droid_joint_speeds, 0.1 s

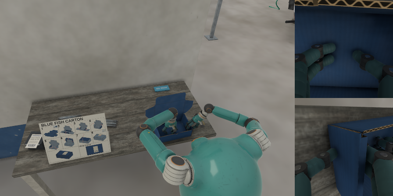R joints 42 53 -37 105 80 -70 -40, 439 -139 40, 5 53 -85, 9 84 53, 13, tips 0 -19 143, 12 11 146, -12 11 146. L joints 83 28 -78 80 76 -79 -26, 478 10 18, 2 0 -100, 11 99 0, 29, tips 0 23 144, 12 -22 145, -12 -24 145. Torso joints 470. Base. Camera -284 518 1236, 67 -28 -69, -37 -93 2

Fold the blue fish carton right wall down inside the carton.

[0.00, 0.00, 0.00, 0.00, 0.00, 0.00, 0.00, 1.00, 0.000, 0.000, 0.000, 0.000, 0.000, 0.000, 0.000, 0.000, 0.000, 0.00, 0.00, 0.00, 0.00, 0.00, 0.00, 0.00, 0.70, 0.000, 0.000, 0.000, 0.000, 0.000, 0.000, 0.000, 0.000, 0.000, 0.000, 0.000, 0.000, 0.00]
